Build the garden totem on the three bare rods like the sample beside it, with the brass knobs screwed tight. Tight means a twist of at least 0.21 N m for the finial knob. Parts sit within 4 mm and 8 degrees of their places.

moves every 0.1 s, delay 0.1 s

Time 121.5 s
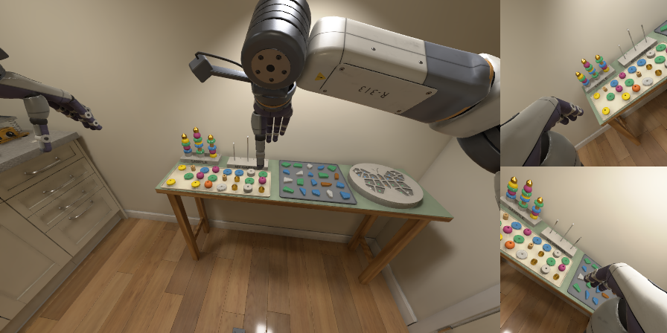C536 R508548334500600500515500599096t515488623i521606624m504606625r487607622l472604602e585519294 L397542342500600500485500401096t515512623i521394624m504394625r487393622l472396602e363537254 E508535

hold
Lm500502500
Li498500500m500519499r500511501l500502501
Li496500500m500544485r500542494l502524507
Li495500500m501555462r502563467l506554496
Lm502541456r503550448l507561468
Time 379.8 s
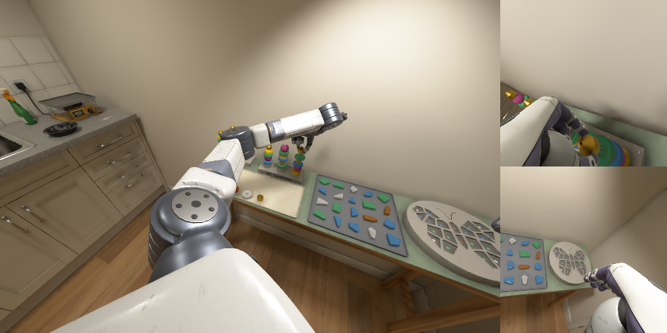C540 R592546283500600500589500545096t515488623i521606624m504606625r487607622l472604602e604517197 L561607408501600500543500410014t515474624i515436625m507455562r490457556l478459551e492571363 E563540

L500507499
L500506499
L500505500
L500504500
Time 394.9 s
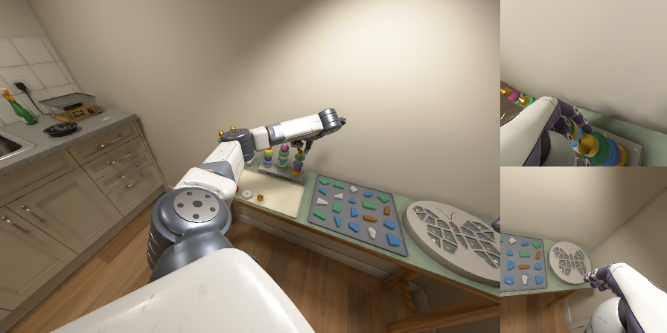C540 R592546283500600500589500545096t515488623i521606624m504606625r487607622l472604602e604517198 L561611408501600500543500410018t509476624i521432625m507455569r490458562l478460556e492573363 E563540

Lt503486497i500514497
Lt502483496i502517496
Lt498485497
Li503516496
Lt497484496i504516495
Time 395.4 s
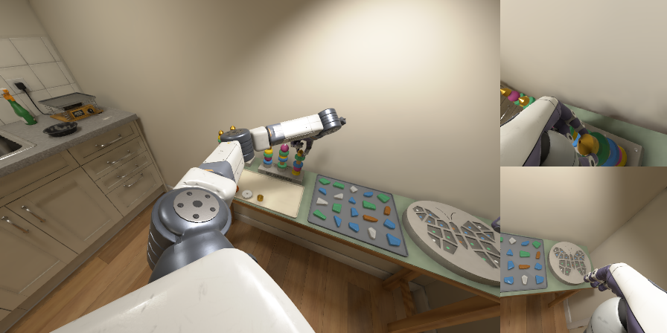C540 R592546283500600500589500545096t515488623i521606624m504606625r487607622l472604602e604517197 L561611408501600500543500410013t514473624i516435626m507455569r490458562l478460556e492573363 E563540

Lt497483496
Lt497483497i503517495
Lt498482497i503517495
Lt499481497i502518495
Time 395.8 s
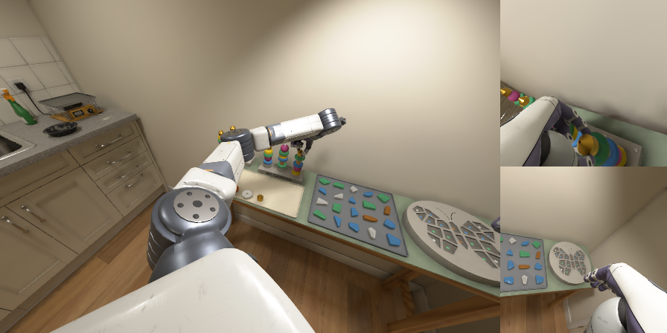C540 R592546283500600500589500545096t515488623i521606624m504606625r487607622l472604602e604517197 L561611408501600500543500410012t509472624i520436626m507455569r490458562l478460556e492573363 E563540

Lt501481497i500518495
Li497517495
Lt496499500i503502500
Lt495502500i504499500
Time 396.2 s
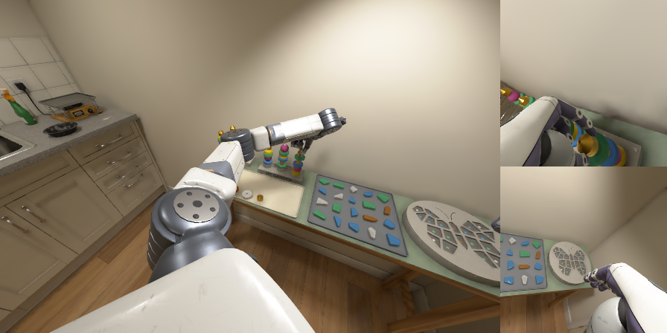C540 R592546283500600500589500545096t515488623i521606624m504606625r487607622l472604602e603517198 L561611408501600500543500410005t502468624i528440626m507455569r490458562l478460556e492573363 E563540

Lt496503500i503498500
Lt502505500i498495500
Lt510508500i491492500
Lt515508500i486493500
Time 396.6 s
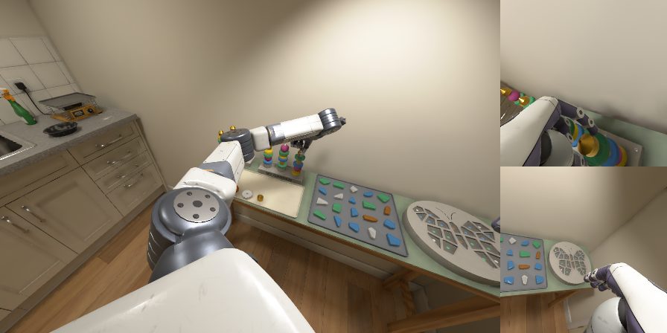C540 R592546283500600500589500545096t515488623i521606624m504606625r487607622l472604602e604517197 L561611408500600500543500410009t498471624i531438626m507455569r490458562l478460556e492573363 E563540

L500500500t514504499i487496499
Lt508497499i492503499
Lt504489498i498511498
Lt502484497i501517496
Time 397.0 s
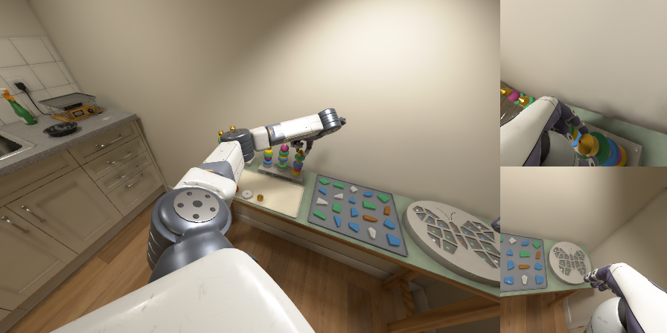C540 R592546283500600500589500545096t515488623i521606624m504606625r487607622l472604602e604517198 L561611408501600500543500410017t514476624i516432625m507455569r490458562l478460556e492573363 E563540

Lt498485497i502516496
Li503516496
Lt498485496i504516495
Lt498484496i505516495
